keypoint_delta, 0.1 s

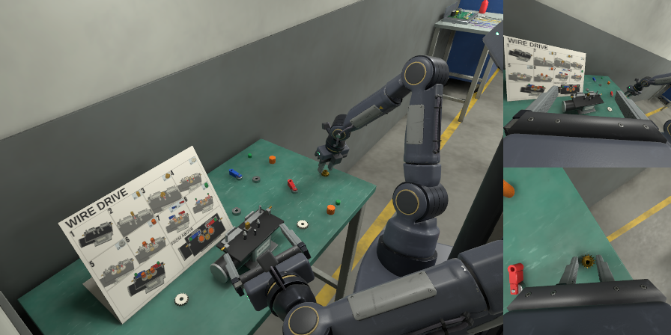R 264 814 1111, -11 96 27, 93 0 37, 34. L -1 520 464, -33 21 92, 89 -26 38, 110. Base. Camera 1664, -1 59 81, 100 2 0

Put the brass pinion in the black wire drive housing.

R500506500525499509476499490 L500500500 B500500500
